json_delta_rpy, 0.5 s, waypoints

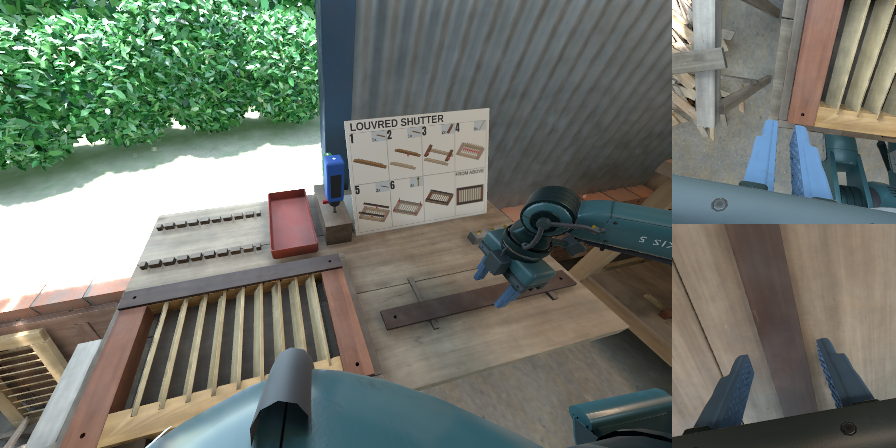R 341 -374 50, 0 0 -100, -100 -8 1, 56. L 259 385 205, 0 -1 -100, 0 -100 1, 13. Base. Head -9 43. Camera 111 -12 495, 72 -11 -68, -15 -99 0

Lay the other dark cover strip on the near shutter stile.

{"right": {"position": {"x": 1.0, "y": 1.2, "z": -26.9}, "grip": 0.15}, "base": {"forward": -0.2, "left": 0.0, "turn_left": 0.0}}
